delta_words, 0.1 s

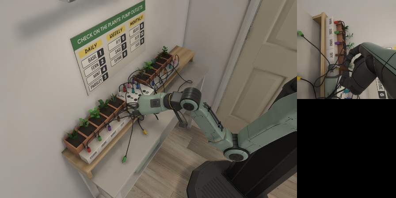R -24 672 585, -29 75 59, -95 -18 -24, 0, tips 24 41 128, 30 67 131, 8 54 76, -13 52 68. Base. Camera 884, 0 72 70, 100 0 0

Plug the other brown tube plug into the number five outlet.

R left 16 up 32 away 39 tipaway 9 ccw 4 tipleft 3 close 1t503519489i499482489m500500500r500500501 B500500500
